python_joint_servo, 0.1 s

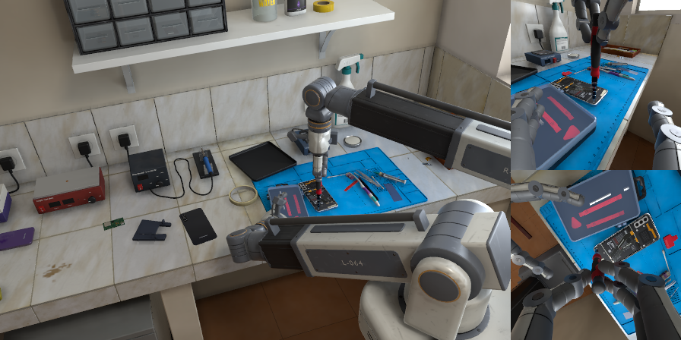R joints -34 93 211 0 -93 62, 571 182 142, 0 -1 -100, 88 -47 0, 6, tips 0 -13 145, 12 11 146, -12 10 147. L joints 38 62 85 76 -89 -28, 530 244 66, 52 -83 -22, -85 -53 0, 126, tips 0 74 146, 12 -73 147, -12 -73 147. Torso joints 663. Camera -360 583 896, 79 -19 -59, -28 -96 -7
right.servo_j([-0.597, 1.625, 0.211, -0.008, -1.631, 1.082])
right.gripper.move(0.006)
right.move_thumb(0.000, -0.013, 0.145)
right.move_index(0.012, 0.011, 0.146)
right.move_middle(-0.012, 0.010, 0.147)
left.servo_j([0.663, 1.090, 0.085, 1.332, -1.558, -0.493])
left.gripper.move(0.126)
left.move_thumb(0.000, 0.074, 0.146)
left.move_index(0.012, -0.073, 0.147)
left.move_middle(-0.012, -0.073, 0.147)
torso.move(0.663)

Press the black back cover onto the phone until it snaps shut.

right.servo_j([-0.597, 1.622, 0.211, -0.007, -1.629, 1.083])
right.gripper.move(0.000)
right.move_thumb(0.000, -0.005, 0.142)
right.move_index(0.012, 0.004, 0.144)
right.move_middle(-0.012, 0.006, 0.145)
left.move_thumb(0.000, 0.075, 0.146)
left.move_index(0.012, -0.074, 0.147)
left.move_middle(-0.012, -0.074, 0.147)
